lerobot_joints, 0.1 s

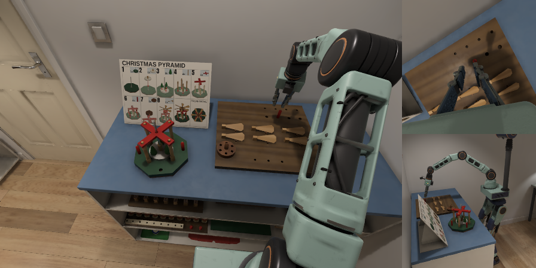R joints 19 51 12 67 -13 46 10, 721 -156 125, 29 -7 -95, -26 -97 -1, 26. Torso joints 405. Base. Head 5 48. Camera -1 141 680, 67 6 -74, 9 -100 0
{"j1.pos": 19.0, "j2.pos": 50.8, "j3.pos": 11.7, "j4.pos": 67.1, "j5.pos": -13.1, "j6.pos": 45.9, "j7.pos": 9.9, "grip.pos": 19, "t1.pos": 404.9, "forward.pos": 0.0, "left.pos": 0.0, "turn_left.pos": 0.0, "pan.pos": 5.1, "tilt.pos": 48.1}

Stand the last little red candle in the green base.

{"j1.pos": 20.2, "j2.pos": 54.2, "j3.pos": 11.7, "j4.pos": 63.2, "j5.pos": -13.1, "j6.pos": 46.0, "j7.pos": 7.9, "grip.pos": 19, "t1.pos": 405.0, "forward.pos": -0.1, "left.pos": 0.1, "turn_left.pos": 0.0, "pan.pos": 5.1, "tilt.pos": 48.0}
